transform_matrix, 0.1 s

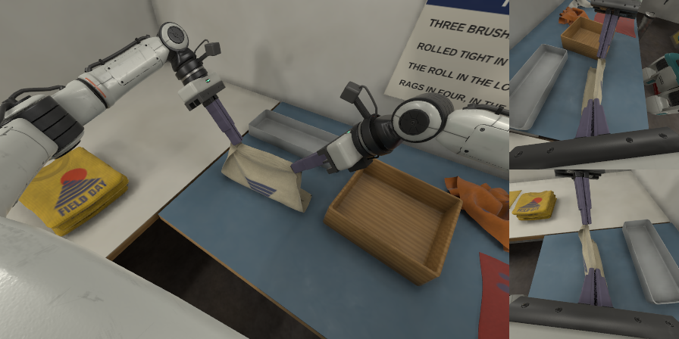R 514 93 131, 11 62 -78, 93 -35 -15, 2. L 533 270 137, -9 -62 -78, -96 -16 24, 2. Base. Head 25 48. Camera 141 34 522, 61 28 -74, 42 -91 0
right matrix: 0.361 0.926 0.108 0.514 0.707 -0.347 0.616 0.093 0.608 -0.146 -0.780 0.131; gripper: 0.002
left matrix: 0.272 -0.958 -0.092 0.533 -0.765 -0.157 -0.625 0.270 0.584 0.240 -0.775 0.137; gripper: 0.002
base: 0.000 0.000 0.000
head: 0.438 0.838

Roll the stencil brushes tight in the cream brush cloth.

right matrix: 0.486 0.868 0.101 0.527 0.670 -0.444 0.595 0.091 0.561 -0.221 -0.798 0.126; gripper: 0.004
left matrix: 0.396 -0.914 -0.092 0.547 -0.757 -0.268 -0.596 0.271 0.520 0.306 -0.798 0.131; gripper: 0.004
head: 0.441 0.837
